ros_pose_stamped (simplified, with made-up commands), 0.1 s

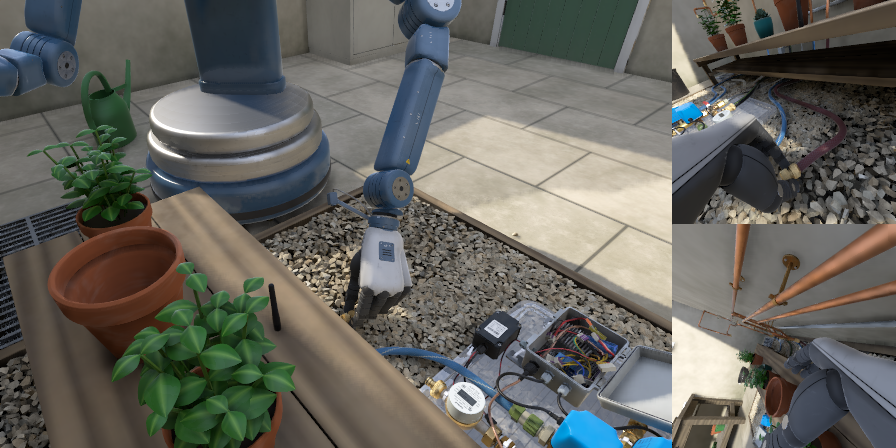R 832 -105 552, 2 100 1, 91 -1 -42, 136, tips 21 -16 175, 30 148 177, 6 149 178, -18 150 173, -40 147 146. L 680 441 87, 10 -31 -94, -96 -27 -1, 8, tips 24 -45 177, 22 -85 178, 9 -64 89, -14 -60 80, -31 -60 72. Camera 1295 485 775, -80 -10 -59, -11 99 -2
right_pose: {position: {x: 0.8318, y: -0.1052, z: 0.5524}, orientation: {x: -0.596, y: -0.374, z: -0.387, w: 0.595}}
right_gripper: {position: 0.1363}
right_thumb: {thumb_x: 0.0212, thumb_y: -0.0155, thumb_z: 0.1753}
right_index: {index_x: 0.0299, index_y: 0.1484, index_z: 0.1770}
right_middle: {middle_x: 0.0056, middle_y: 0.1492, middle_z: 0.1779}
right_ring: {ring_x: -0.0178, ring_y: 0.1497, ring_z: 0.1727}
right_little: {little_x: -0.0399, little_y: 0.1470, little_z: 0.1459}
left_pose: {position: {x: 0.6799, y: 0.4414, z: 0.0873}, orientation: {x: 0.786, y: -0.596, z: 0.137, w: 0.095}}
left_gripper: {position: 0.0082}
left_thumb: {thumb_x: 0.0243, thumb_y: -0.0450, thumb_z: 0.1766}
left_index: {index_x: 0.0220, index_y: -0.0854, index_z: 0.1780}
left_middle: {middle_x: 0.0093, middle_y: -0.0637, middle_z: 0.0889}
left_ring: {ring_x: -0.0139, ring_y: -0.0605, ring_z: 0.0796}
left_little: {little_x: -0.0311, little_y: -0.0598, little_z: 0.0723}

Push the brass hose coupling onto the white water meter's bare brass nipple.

right_pose: {position: {x: 0.8318, y: -0.1055, z: 0.5523}, orientation: {x: -0.596, y: -0.375, z: -0.388, w: 0.596}}
left_pose: {position: {x: 0.6782, y: 0.4518, z: 0.0895}, orientation: {x: 0.746, y: -0.646, z: 0.124, w: 0.104}}
left_gripper: {position: 0.0000}
left_thumb: {thumb_x: 0.0234, thumb_y: -0.0699, thumb_z: 0.1686}
left_index: {index_x: 0.0259, index_y: -0.0608, index_z: 0.1684}
left_middle: {middle_x: 0.0092, middle_y: -0.0635, middle_z: 0.0894}
left_ring: {ring_x: -0.0141, ring_y: -0.0608, ring_z: 0.0795}
left_little: {little_x: -0.0303, little_y: -0.0591, little_z: 0.0730}
